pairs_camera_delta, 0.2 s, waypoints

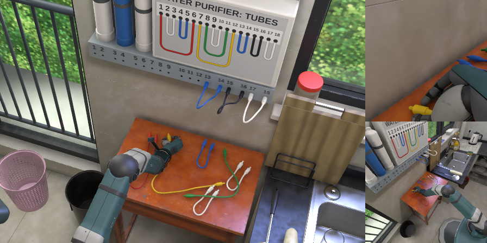R -59 74 2045, -28 -30 91, 95 -18 23, 8, tips 16 32 123, 15 67 126, 7 43 65. Base. Camera 1649, 4 -63 -78

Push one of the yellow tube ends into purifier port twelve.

position x=+1 y=-2 z=-3 rotation rx=-4.4 ry=+0.2 rz=-2.3 grip=+1 thumb thumb_x=+0 thumb_y=-2 thumb_z=+1 index index_x=+0 index_y=-1 index_z=+0 middle middle_x=+0 middle_y=+0 middle_z=+1 | base forward=+0 left=+0 turn_left=+0.0
